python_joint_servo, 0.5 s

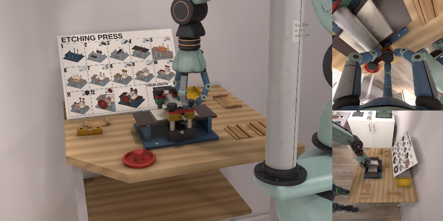R joints -31 20 118 -4 38 -167, 359 215 128, 0 0 -100, -94 -35 0, 33, tips 0 -24 146, 21 12 147, -21 12 146. Torso joints 308. Base. Camera -558 561 482, 89 -27 -36, -30 -95 -2
arm.servo_j([-0.533, 0.348, 2.058, -0.078, 0.658, -2.911])
arm.gripper.move(0.033)
arm.move_thumb(0.000, -0.024, 0.146)
arm.move_index(0.021, 0.012, 0.147)
arm.move_middle(-0.021, 0.012, 0.146)
torso.move(0.308)
base.move(0.000, 0.000, 0.000)

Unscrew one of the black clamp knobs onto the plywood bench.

arm.servo_j([-0.533, 0.342, 2.055, -0.075, 0.667, -2.477])
arm.gripper.move(0.039)
arm.move_thumb(0.000, -0.027, 0.146)
arm.move_index(0.024, 0.014, 0.147)
arm.move_middle(-0.024, 0.014, 0.146)
